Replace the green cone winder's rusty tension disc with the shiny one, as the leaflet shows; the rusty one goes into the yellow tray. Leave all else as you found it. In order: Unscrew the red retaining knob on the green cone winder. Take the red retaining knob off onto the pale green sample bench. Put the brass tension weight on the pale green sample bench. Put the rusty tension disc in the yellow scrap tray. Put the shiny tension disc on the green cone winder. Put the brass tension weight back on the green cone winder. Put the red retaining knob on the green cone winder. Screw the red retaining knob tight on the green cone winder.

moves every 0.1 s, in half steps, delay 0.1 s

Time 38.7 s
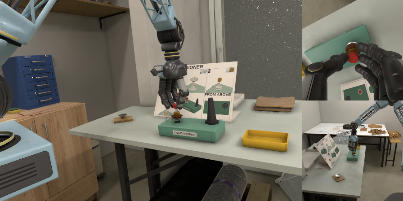C511 R526548464500600500442500582022t500478676i530516676m500524678r470517676e484413378

R499496502500418500500
R499496502500430500500
R499496502500454500500
R500496500500482500500
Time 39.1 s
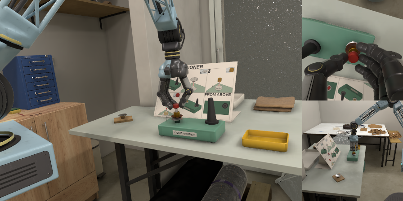C511 R526548464500600500404500528022t500478676i530516676m500524678r470517676e491417372

R498498499
hold
hold
R500492500
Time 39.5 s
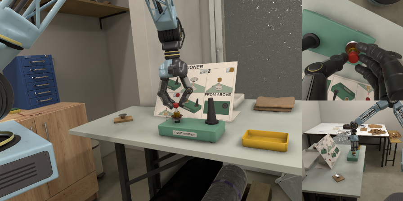C511 R526547464500600500403500525022t500478676i530516676m500524678r470517676e491417372

R500482500
R497470501
R494458503500502500500t500507498m500491498e485486490
R482462513500510500500e482486499
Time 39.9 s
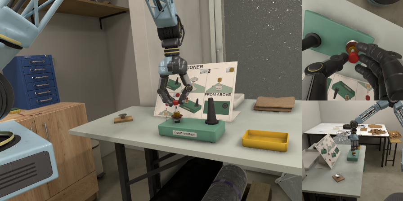C511 R526543464500600500403500525022t500478676i530516676m500524678r470517676e490416371

R465478522500520500500
R449496536500534500500t500506498m500490497
R434510546500548500500t500505498
R425522550500556500500
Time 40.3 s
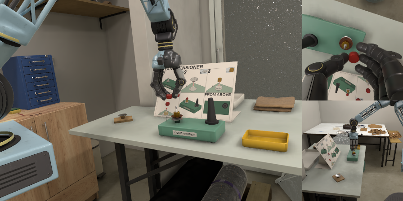C511 R519538469500600500408500540022t500479676i530516676m500525679r470517676e484412374

R422530551500560500500r500500501
R433546543500560500500
R450566534500560500500
R468580521502554501500
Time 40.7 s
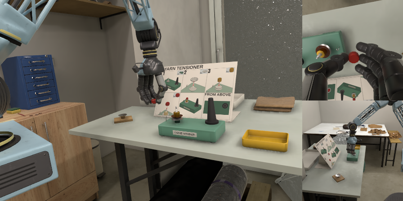C511 R503545480501600500434501575022t500479676i530516676m500525679r470518677e478411387

R485586510502546501500
R497582501502530501500t500504499
R498576499502514501500i500501501e525532530
R500558500e523528521
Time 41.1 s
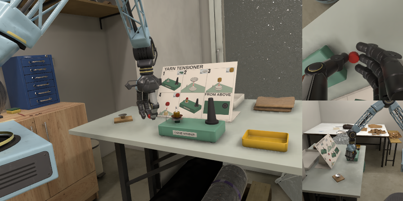C511 R499566483500600500464500593022t500479676i530516676m500524679r470518677e481419401

R501542498m500491498e514520517
R501528498m500492498r500501500e508512511
R500520500t500504499e504508509
R500510500e502504505
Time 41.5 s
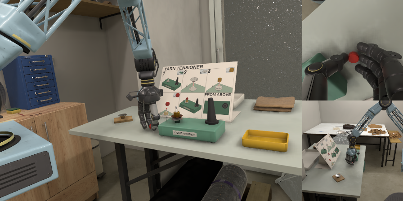C511 R499574483499600500465500594022t500478676i530517677m500524679r470518677e483422403

Rt500503499m500493498e502502501
hold
hold
Rt500502499m500495499
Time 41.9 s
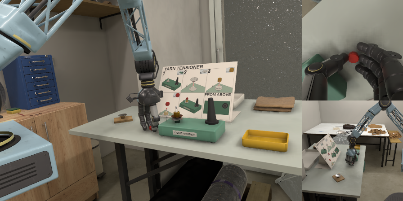C511 R498575483500600500465500594023t500478676i530517677m500524679r470518677e483423404

R500502500500502500500t500501500m500499500
R500502500500504500500t500499500m500501500
Ri500501500r500501500
R500502500500502500500t500499500i500502500m500501500r500502500
R500500500500504500500t500498500m500502500r500502500
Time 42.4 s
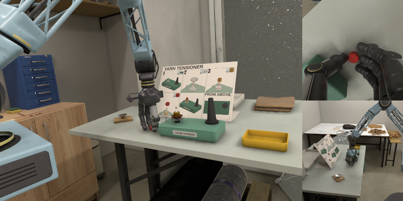C511 R499575483500600500466500594024t500477676i530517677m500525679r470519677e483422404

Rt500495500i500505500m500505500r500504500
R500498500t500491499i500509500m500508499r500508500
R500486500500498500500t500487499i500512500m500511499r500511500
R500468500500494500500t500490500i500510501m500506500r500509501
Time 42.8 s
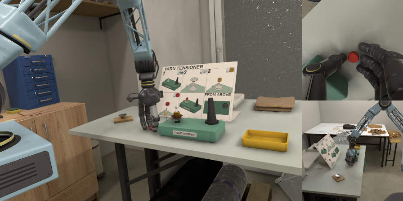C511 R499575483500600500468500595036t500471676i530524677m500531678r470525677e482422403

R500444500500498500500t500495500m500501500
R501424498500510500500t500499500m500497500
R502408496500532500500t500501500i500501500
R508400493500554500500r500501500
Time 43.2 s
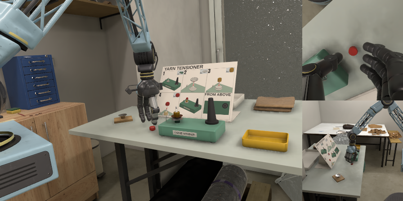C511 R499564482500600500469500595046t500464676i530532678m500534678r470531678e479417399

R525406484500562500500
R543422471499562502500
R565450456499564502500
R579474447499564502500e502492476
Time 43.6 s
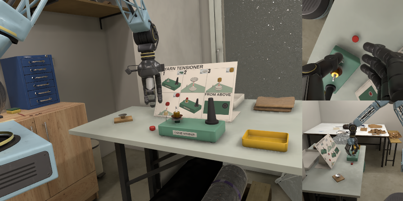C511 R504544479500600501512499599044t500465676i530532678m500533678r470532678e468407392

R582492446499558502500e513500480
R576500448500546500500e515504485
R557508463498528499500
R537514474
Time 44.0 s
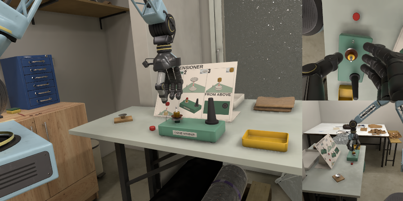C511 R522541466500600500555500584044t500465676i530532678m500533678r470532678e470406387

R517512489
hold
hold
hold
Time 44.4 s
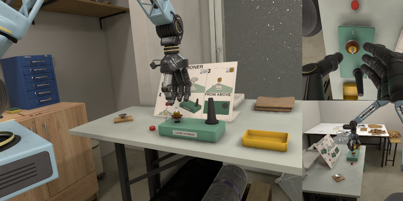C511 R526543464500600500556500583044t500465676i530532678m500533678r470532678e471407387

R498516499t500501500i500498500m500498500r500498500
R498532499t500505500i500495500m500495500r500495500
R498546499
R497548501t500501500i500499500m500499500r500499500
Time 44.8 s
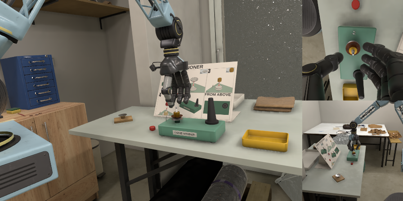C511 R525547464500600500556500583039t500468676i530529678m500530678r470529678e473409389

R497540501t500505499i500497499m500497499r500497499
R500528500t500500501i500499500m500499500r500499500
R501516498t500503500i500498500m500498500r500498500
Rt500500501i500501500m500500501r500501500
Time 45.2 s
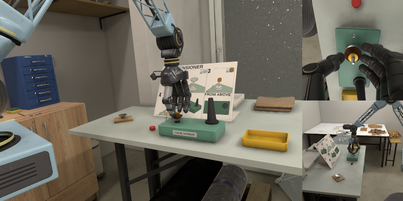C511 R525555464500600499556501583034t500471675i530527678m500528678r470527678e476411391

hold
Rt500499500i500501500r500501500
Rt500502499i500499500m500497499r500498500
Rt500506499i500496500m500494499r500496500
Rt500505500r500495500
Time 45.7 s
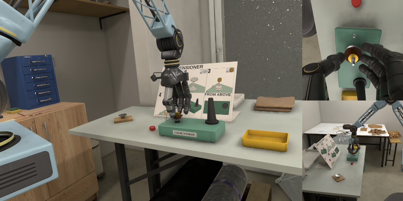C511 R525555464500600500556500583032t500471676i530527678m500526678r470527678e476411391

Rt500504500i500496500m500495500r500495500
Rt500504500i500496500m500496500r500495500
Rt500504500i500496500m500501500r500495500
R500500500t500501500i500499500m500499500r500501500
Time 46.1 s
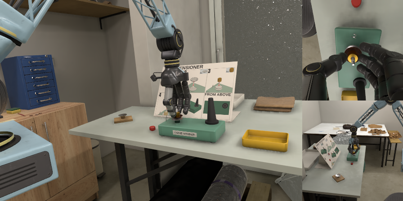C511 R525555464500600500556500583022t500476676i530522678m500522678r470521678e476411391

Rt500502499m500497499r500501500
Rt500504498i500499499m500495498r500499499
Rt500506498i500498499m500494499r500497499
Rm500495499
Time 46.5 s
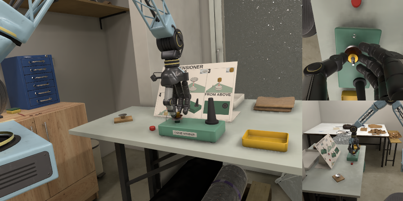C511 R525555464500600500556500583021t500477675i530521678m500522678r470521678e476411391

Rm500494499
Rt500505498i500498500r500498500
Rm500493498
hold
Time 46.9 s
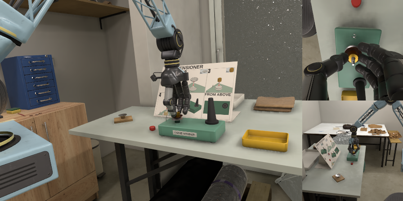C511 R525555464500600500556500583020t500479675i530519677m500523678r470518677e476411391

R500498500t500505499
R500488500m500492498
R500476500
R500458500
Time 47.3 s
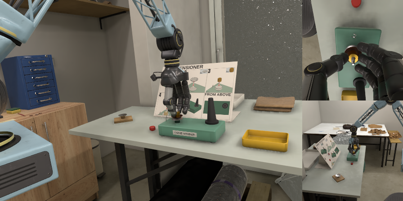C511 R525555464500600500556500583020t500479675i530518677m500523679r470517677e475411391

R500446500
R497440501
R494440503
R481454515
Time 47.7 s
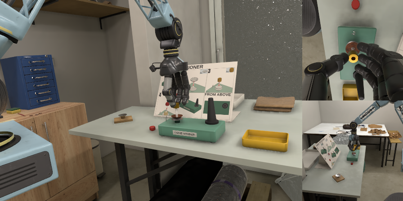C511 R525544464500600500556500583020t500479675i530518677m500523679r470517677e471407387

R462470527
R440490543
R424504552
R414512558502500501500e484500525
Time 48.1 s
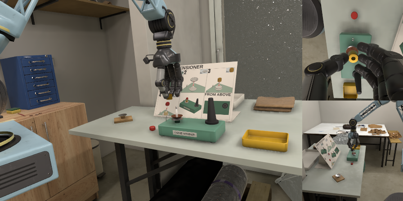C511 R517537470500600500556500583020t500479675i530518677m500523679r470517677e465404388

R410514560e485502528
R409512562e481504535
R409516562e481506540
R417530557e488512543
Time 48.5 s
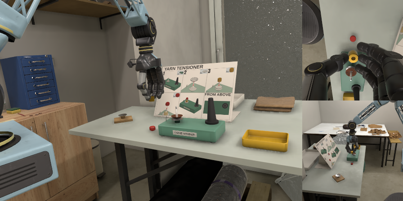C511 R498540483500600500556500583020t500479675i530518677m500523679r470517677e461405395

R428548548
R450572534
R471588520
R489592508
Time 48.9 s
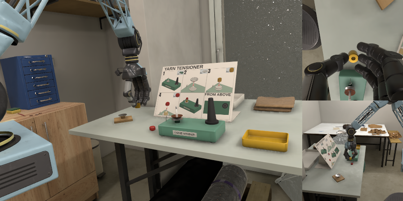C511 R482553494500600500556500583020t500479675i530518677m500523679r470517677e461411409

R497584501
R500564500
R500546500
R501532498
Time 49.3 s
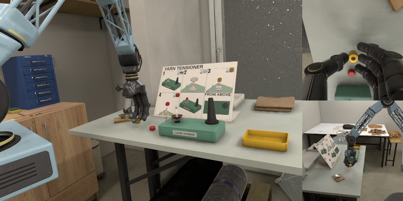C511 R481568495500600500556500583020t500479675i530518677m500523679r470517677e464417415

R499522497i500499500m500491497r500499500
hold
hold
hold
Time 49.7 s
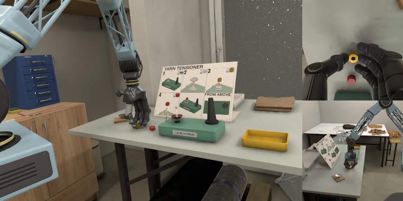C511 R481573495500600500556500583020t500479675i530517677m500522679r470516677e465419418

R502500501
Rt500504499m500493498
R500500500500502500500t500501500m500498500
R501498498500504500500t500499500m500501500
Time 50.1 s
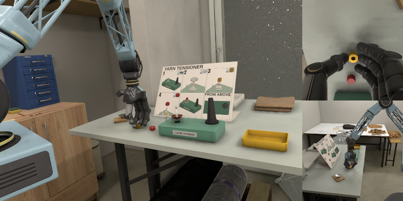C511 R481573495500600500556500583020t500479675i530517677m500522679r470516677e466419418

Ri500501500r500501500
R500500500500502500500t500499500i500502500m500501500r500502500
R500500500500504500500t500499500
Rt500497500i500504500m500503500r500504500
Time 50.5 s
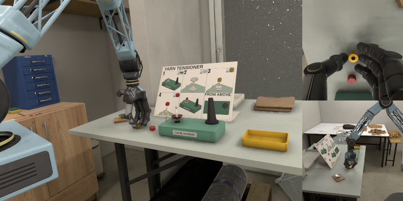C511 R481573495500600500558500582023t500477676i530518677m500524679r470517677e465419418

R500498500500502500500t500492500i500508501m500506500r500509501
R498496499500502500500t500490500i500511501m500508499r500512501
R498488499500498500500t500491500i500510501r500511501
R500476500500492500500i500507500
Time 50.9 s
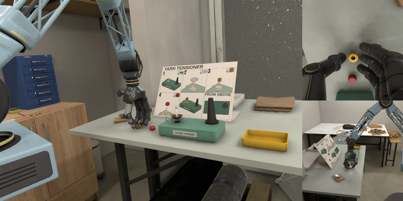C511 R481573494500600500559500580037t500470676i530527678m500530679r470527678e465418417

R500458500i500504500r500504500
R501446498e494478469
R500444500
R501454498
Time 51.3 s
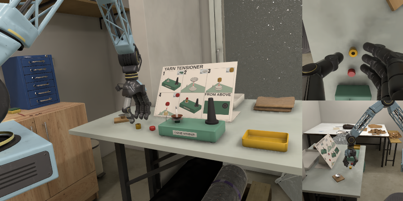C511 R481563494500600501557499582043t500466676i530532678m500533678r470532678e463413411

R500474500
R500492500
hold
hold
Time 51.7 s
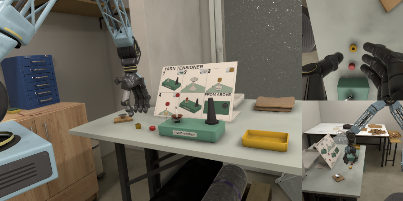C511 R481558495500600500557500582043t500466676i530532678m500533678r470532678e462412410

R500500500500498500500t500499500i500501500r500501500
R500500500t500491503i500514503m500508502r500513503
Rt500472506i500543503m500527505r500540504
Rt500455503i500565494m500540503r500574489
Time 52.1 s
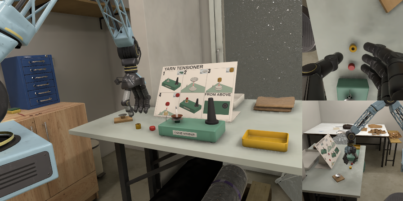C511 R481558495500600500556500583052t500461677i530540680m500537679r470540680e462412410

Rt500452497i500572479m500547497r500567483
Rt500467495i500543483m500533495r500550477
Rt500484496i500521487r500522486
Rt500491497i500512490r500512490
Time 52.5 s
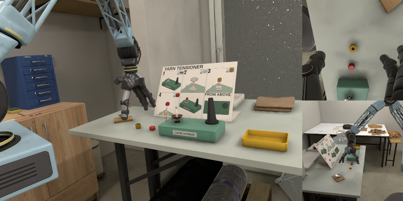C511 R481558495500600500556500583149t500414678i530614666m500587679r470617664e462412410

Rt500494498i500510492
R500496500t500498499m500499500
R500482500t500504500m500495500
R501464498t500508500m500492500
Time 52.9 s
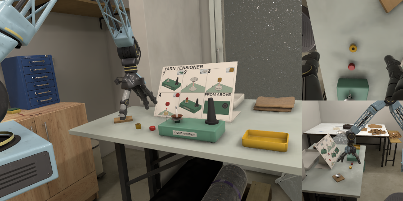C511 R481558495500600500556500583152t500408676i530625657m500589678r470624657e462412410

R501450498t500510500m500490500
R504446497t500510499m500490499
R511448492t500509499m500490499
R518450487t500507499m500490499
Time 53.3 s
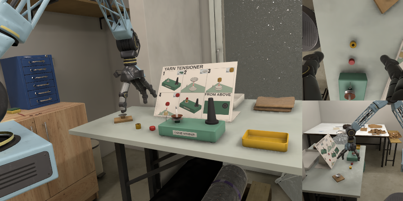C511 R481549494500600501556499583134t500419677i530625657m500577679r470624657e459408405

R529458480t500506500m500490500
R537468474t500506500m500489500
R543480471t500507500m500489500
R546488470t500508500m500489500
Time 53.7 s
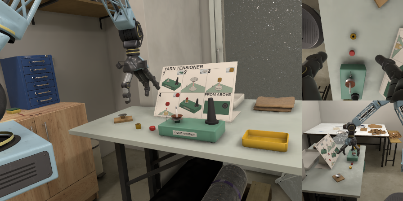C511 R488539489500600501556499583111t500428676i530625657m500563678r470624657e458404398

R547496469t500509500m500489501
R547500469t500509500m500488500
R547500469t500509500m500488494
R547500469t500509499m500489489
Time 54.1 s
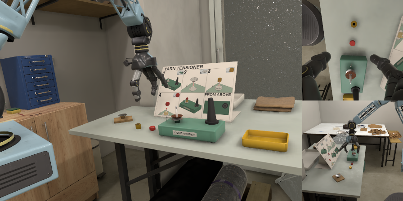C511 R498538483500600501556500583088t500438676i530625657m500549678r470624657e460404394

R547500469t500509500m500496495
R547500469t500509500m500498495e519502483
R547500469t500509498e519502483
R547500469t500511492e516502484
